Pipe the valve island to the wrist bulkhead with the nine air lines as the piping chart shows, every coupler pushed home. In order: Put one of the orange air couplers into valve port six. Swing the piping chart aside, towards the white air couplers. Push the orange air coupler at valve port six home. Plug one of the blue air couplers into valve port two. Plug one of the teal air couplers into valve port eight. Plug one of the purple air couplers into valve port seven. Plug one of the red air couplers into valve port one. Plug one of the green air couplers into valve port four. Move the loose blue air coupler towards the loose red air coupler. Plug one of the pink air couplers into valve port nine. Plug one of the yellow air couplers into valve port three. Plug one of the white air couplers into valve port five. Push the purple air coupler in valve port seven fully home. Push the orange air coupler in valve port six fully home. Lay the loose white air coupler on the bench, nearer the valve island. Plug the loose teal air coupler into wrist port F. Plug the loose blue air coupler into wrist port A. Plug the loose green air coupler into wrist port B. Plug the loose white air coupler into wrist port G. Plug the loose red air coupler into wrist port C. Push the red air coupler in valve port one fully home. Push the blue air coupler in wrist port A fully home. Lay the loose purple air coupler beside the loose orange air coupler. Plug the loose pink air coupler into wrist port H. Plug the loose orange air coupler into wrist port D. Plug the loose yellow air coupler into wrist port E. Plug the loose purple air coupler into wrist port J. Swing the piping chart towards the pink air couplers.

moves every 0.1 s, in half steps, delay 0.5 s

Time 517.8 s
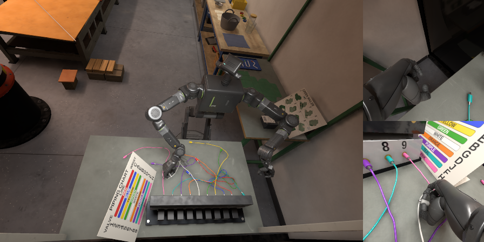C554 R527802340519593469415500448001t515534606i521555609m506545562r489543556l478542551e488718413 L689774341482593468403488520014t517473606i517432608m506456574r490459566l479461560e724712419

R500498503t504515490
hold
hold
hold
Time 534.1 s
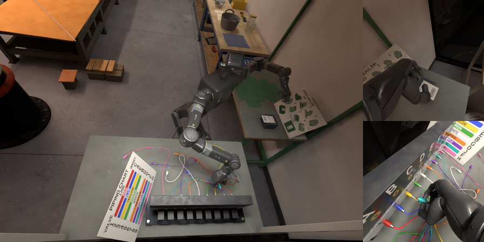C554 R603771320533590471406527478001t518535606i519557607m507545563r490543556l478542551e544711370 L736724482478593471421500561014t517473606i517432608m506456574r490459566l479461560e707711581

R394482504502516490500
R402486492502514490500
R414492479502512490500
R443502457500508494500
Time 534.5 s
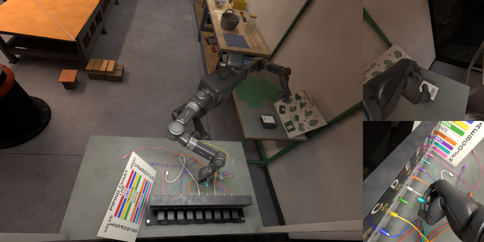C554 R580767322536588469407535489002t518534606i518557608m507545562r490543556l478542551e524711379 L735724482478593471421500561014t517473606i517432608m506456574r490459566l479461560e707711581

R473510444500504498500
R495512446
R503508458t500507497
R502504478t500508496i502492495
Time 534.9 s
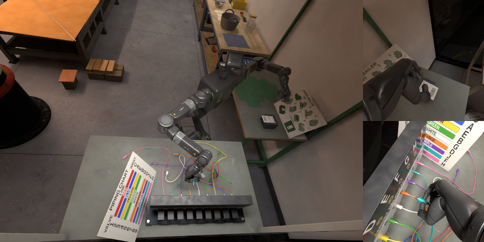C554 R560764321540585466409542499002t518534606i518557608m507545563r490543556l478542551e509711390 L735724483478593471421501561014t517473606i517432608m506456574r490459566l479461560e707711581

R502500492t500507497i501492496
hold
hold
hold
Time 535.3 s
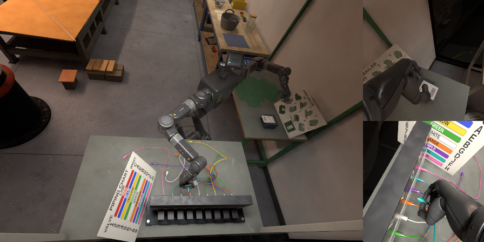C554 R554766312541585466410544501002t518534606i518557608m507545563r490543556l478542551e509711390 L735724482478593471421501561014t517473606i517432608m506456574r490459566l479461560e707711581

hold
hold
R504500500
R506500500
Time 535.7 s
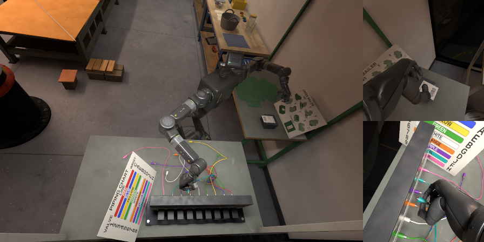C554 R554766310541585466410544501002t518534606i518557608m507545563r490543556l478542551e511711388 L735724483478593471421501561014t517473606i517432608m506456574r490459566l479461560e707711581

hold
hold
hold
R502498494502500500500
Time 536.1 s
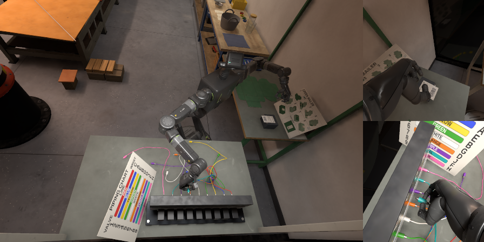C554 R554766310541585465410544501002t518534606i518557608m507545563r490543556l478542551e511711388 L735724482478593471421501561014t517473606i517432608m506456574r490459566l479461560e707711581

R502498490504500500500
R504498488504500500500
R504500488504500500500
R504500486
R502498486e508494490
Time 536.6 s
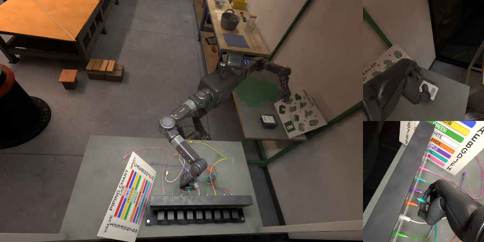C554 R555767310541585465410544501002t518534606i518557608m507545563r490543556l478542551e511711388 L735724483478593471421501561014t517473606i517432608m506456574r490459566l479461560e707711581

R502498486e508494492
R502498486e508494492
R502496486e510498490
R502492486e508496492
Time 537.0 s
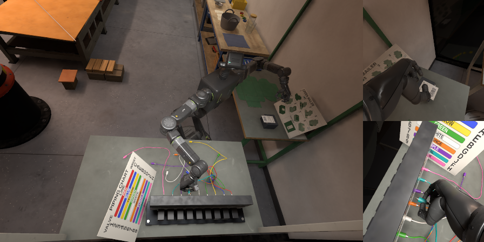C554 R556767308541585468410544502002t518534606i518557608m507545563r490543556l478542551e513711386 L735724482478593471421501561014t517473606i517432608m506456574r490459566l479461560e707711581

R504492486t501509495i502491495
R504496484t502511494i502489494
R504496486t502512494i502488493
R502496486t503513493i503486492
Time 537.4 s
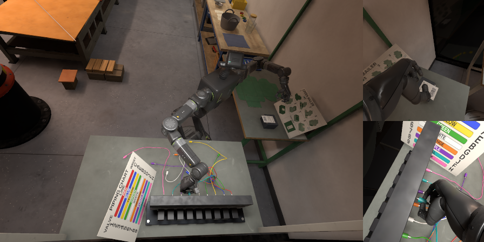C554 R556767305541586468410544503002t518534606i518557608m507545563r490543556l478542551e515710385 L735724483478593471421501561014t517473606i517432608m506456574r490459566l479461560e707711582

R502496488t503514493i503485491
R500500488t504515492i504484490
R502502488
R504502488
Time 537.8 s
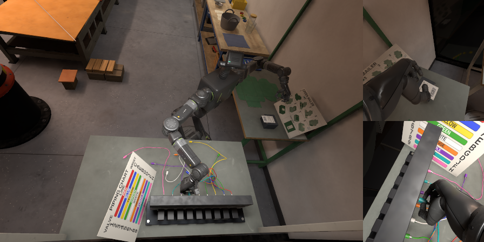C554 R556766304540586468410543503002t516534606i518557608m507545563r490543556l478542551e517710384 L735724483478593471421501561014t517473606i517432608m506456574r490459566l479461560e707711582

hold
R504498488
hold
hold
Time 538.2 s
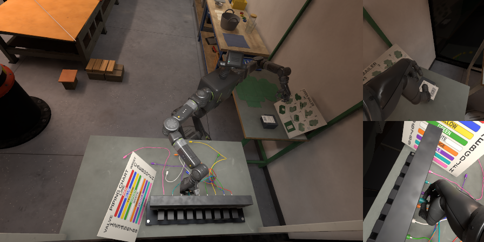C554 R555766304540586468410543503001t516535605i518557608m507545563r490543556l478542551e517710384 L735724483478593471421501561014t517473606i517432608m506456574r490459566l479461560e707711581

hold
R504500496500506500500
R502502502500510500500
R502500500500512500500
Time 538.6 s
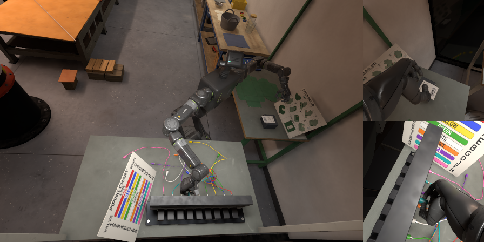C554 R555766303540586468410543503001t516535605i518557608m507545563r490543556l478542551e517710383 L735724483478593471421501561014t517473606i517432608m506456574r490459566l479461560e707711581

R502500496500512500500
R502498494500514500500
R504498490500514500500
R504500488500510500500
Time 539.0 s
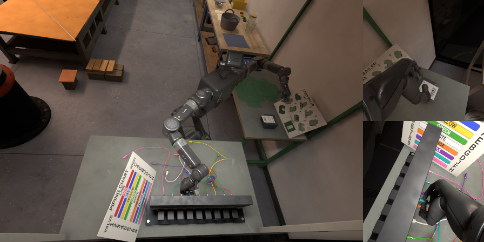C554 R555766304540586467410543505001t516535606i518557608m507545563r490543556l478542551e517710383 L735724483478593471421501561014t517473606i517432608m506456574r490459566l479461560e707711581

R504500486
hold
R502500486
hold
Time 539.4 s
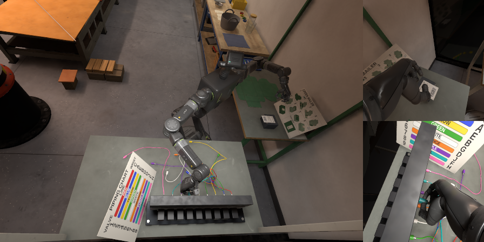C554 R556766304537586464411544512001t516535606i518557608m507545563r490543556l478542551e518710383 L735724483478593471421501561014t517473606i517432608m506456574r490459566l479461560e707711582

hold
R500500486
Rt506515493
R498500486
hold
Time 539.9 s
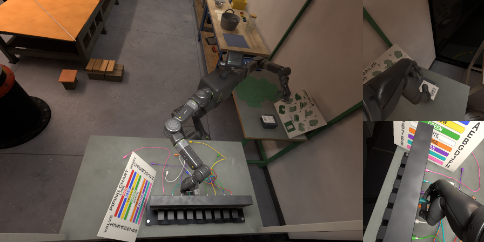C554 R556766303535586463411543515001t515535605i518557608m507545563r490543556l478542551e519710382 L735724483478593471421501561014t517473606i517432608m506456574r490459566l479461560e707711581

hold
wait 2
R502500488
hold
Rt507515492
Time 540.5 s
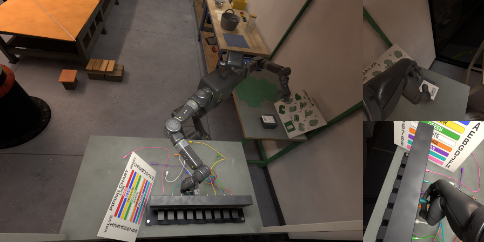C554 R556766303535586463411543515001t515535606i518557608m507545563r490543556l478542551e519710382 L736724483478593471421501561014t517473606i517432608m506456574r490459566l479461560e707711581

hold
hold
hold
hold
R500500498500488498500
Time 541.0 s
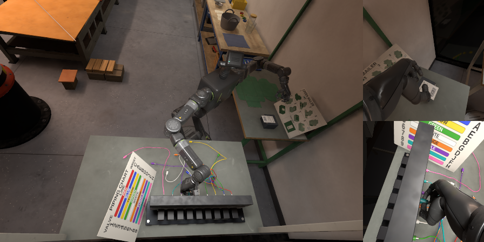C554 R556766303535586463411543515001t515535606i518557608m507545563r490543556l478542551e519710382 L735724483478593471421501561014t517473606i517432608m506456574r490459566l479461560e707711581

R500500506500478498500
R500502506500480500500
R502500506500488500500
hold
hold
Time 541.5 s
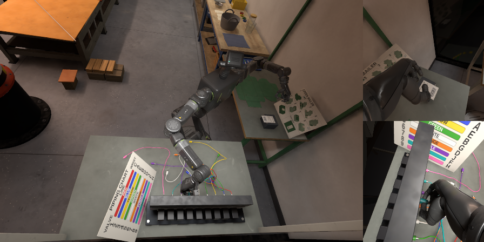C554 R556766303535586463411543515001t515535606i518557608m507545563r490543556l478542551e519710382 L735724483478593471421501561014t517473606i517432608m506456574r490459566l479461560e707711581

hold
R502498500502508500500
R502498496502516500500
R502498494500520500500
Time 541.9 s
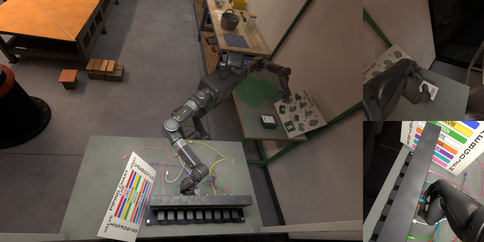C554 R556766304540585467410544505001t519534606i519556608m507545563r490543556l478542551e516710384 L735724482478593471421501561014t517473606i517432608m506456574r490459566l479461560e707711582

R502498494500516500500
R500498492500510500500
R500498488
R498498488
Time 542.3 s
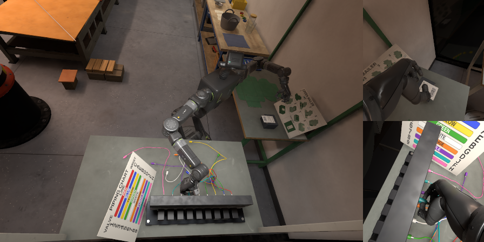C554 R556766304540585466410544507002t518534606i519556608m507545563r490543556l478542551e516710384 L735724482478593471421501561014t517473606i517432608m506456574r490459566l479461560e707711582

R498498486
R496498484
hold
R498498484
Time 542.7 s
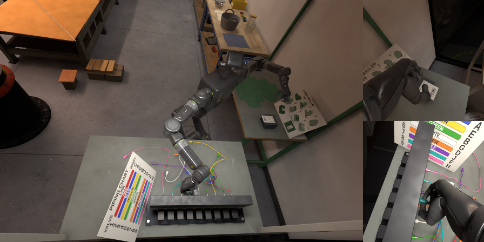C554 R556766303536586463411544515001t517534606i518557608m507545563r490543556l478542551e519710382 L735724483478593471421501561014t517473606i517432608m506456574r490459566l479461560e707711582

R500498484
R502498486
R504498486
hold
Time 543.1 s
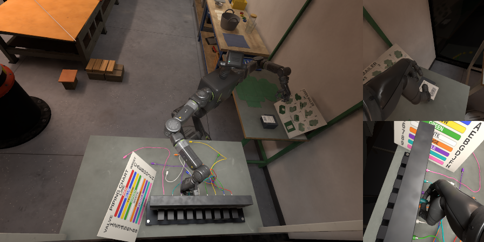C554 R555766303536586463411544515001t516534606i518557608m507545563r490543556l478542551e519710382 L735724483478593471421501561014t517473606i517432608m506456574r490459566l479461560e707711582

R506498486
hold
R504500486t507515492
R502500486
R500500486
R500502486
R498502486
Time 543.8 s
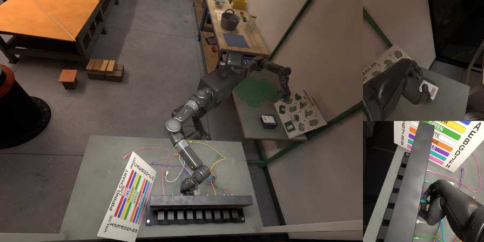C554 R556766303536586463411544515001t516535606i518557608m507545563r490543556l478542551e520710382 L735724483478593471421501561014t517473606i517432608m506456574r490459566l479461560e707711581

R500500486
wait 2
R502498484
hold
R502498482
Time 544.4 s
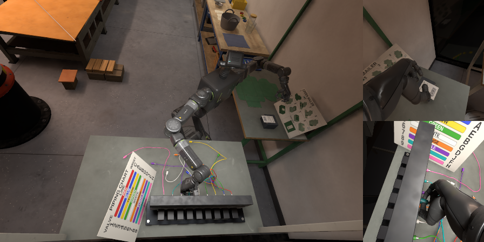C554 R556766303536586463411544515001t517534606i518557608m507545563r490543556l478542551e520710382 L736724483478593471421501561014t517473606i517432608m506456574r490459566l479461560e707711581

Rt503515491i503485490
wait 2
R500500498500492500500
R500500510500486500500
R500500512500484500500
R502500510500490500500t503513493i502486492
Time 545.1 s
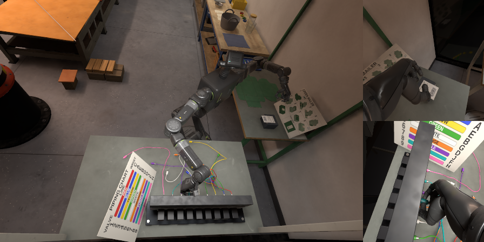C554 R556766302536586463411544515001t516535606i518557608m507545563r490543556l478542551e520710381 L735724483478593471421501561014t517473606i517432608m506456574r490459566l479461560e707711581

Rt502515492i502485491
hold
hold
R502498506t501512494i502488493
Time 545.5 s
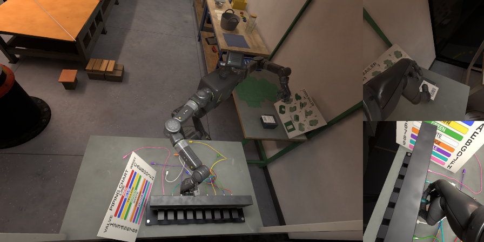C554 R556766302538585464411544511001t517535606i520557608m507545563r490543556l478542551e518710382 L735724482478593471421500561014t517473606i517432608m506456574r490459566l479461560e707711581

Rt500504498i500496498
R502498504t500499500i499500500
R502498502500498500500t500499500i498501500
R502498502t500498499i500501499
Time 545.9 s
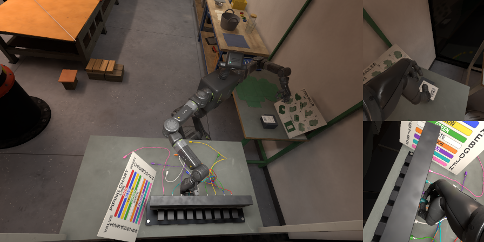C554 R556766303539585466411544507001t518534606i519557608m507545563r490543556l478542551e517710383 L735724482478593471421500561014t517473606i517432608m506456574r490459566l479461560e707711582

R502496502t499497500i499502499
R500492502t499494500i499507499m500499502r500499501l500499501
R496486506t499494500i498510499m500499505r500499502l500500503
R490474514500498502500t500497500i499507500m500500506r500500505l500499504
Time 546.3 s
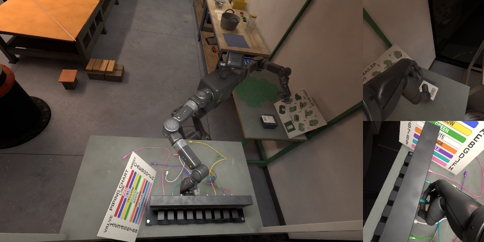C554 R555766303539585466411544507003t518533606i519558609m507545563r490543556l478542551e517710383 L735724482478593471421501561014t517473606i517432608m506456574r490459566l479461560e707711582

R486464524500496504500i499502500m500500506r500499504l501498506
R489460536500486508500m500500505r500498506
R495464548500478514500m500499504r500499505l501500502
R501468554500472518500m500499503r500500504l501500502
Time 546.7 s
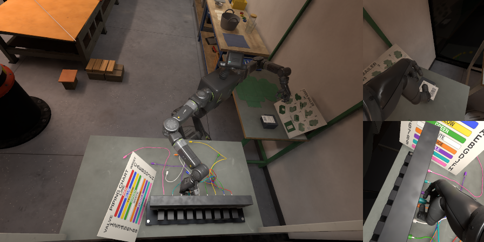C554 R555766304540585466410544507011t517528606i518564608m507545564r490542556l478541551e517710384 L735724482478593471421501561014t517473606i517432608m506456574r490459566l479461560e707711582

R505472552500470520500r500500502
R509474550500470518500
R509476548498470518500
R505480540498476514500
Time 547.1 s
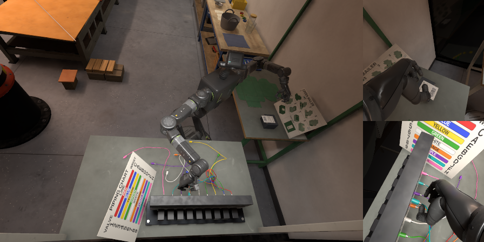C554 R553759309538587469409541501014t518526606i517568608m507544572r490540563l478540558e513710387 L735724482478593471421501561014t517473606i517432608m506456574r490459566l479461560e707711582

R505486530498482510500
R504492516500490506500
hold
hold
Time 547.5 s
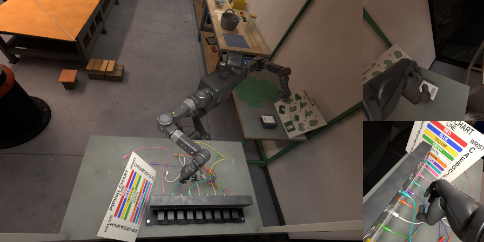C554 R553754320533591475406529482014t518527606i517568607m507543574r490540566l479540559e508710391 L735724483478593471421501561014t517473606i517432608m506456574r490459566l479461560e707711582

hold
hold
R510498504500490502500
R520498508498478502500
